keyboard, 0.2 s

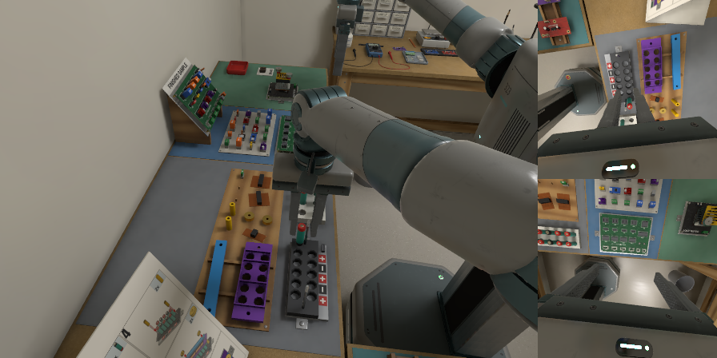R 223 401 994, 0 100 0, 18 0 98, 128. L 82 504 422, 0 100 0, -100 0 9, 28. Base. Camera 669, 2 67 75, 100 -3 0

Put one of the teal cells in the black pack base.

L> d2 r1 w8 q10 z3
